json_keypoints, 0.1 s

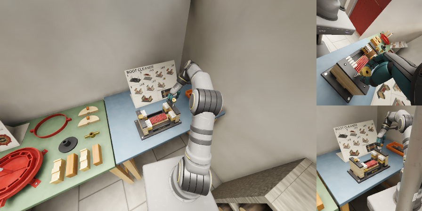R 470 -71 180, 1 0 -100, -30 95 0, 23, tips 13 21 104, 20 57 105, 6 56 105. Base. Camera 17 140 658, 66 -16 -74, -23 -97 0
{"arm": {"points": [469.0, -71.5, 299.9, 476.3, -92.0, 179.9, 463.2, -51.0, 179.8], "thumb": [12.7, 21.0, 104.3], "index": [20.1, 57.0, 105.4], "middle": [5.6, 56.2, 104.8]}, "base": [0.0, 0.0, 0.000]}

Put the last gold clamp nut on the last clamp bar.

{"arm": {"points": [464.4, -72.0, 299.9, 469.2, -85.5, 180.0, 459.7, -58.6, 179.9], "thumb": [14.7, 38.9, 98.8], "index": [18.2, 46.1, 102.5], "middle": [5.2, 48.2, 101.5]}, "base": [0.2, 0.1, 0.000]}
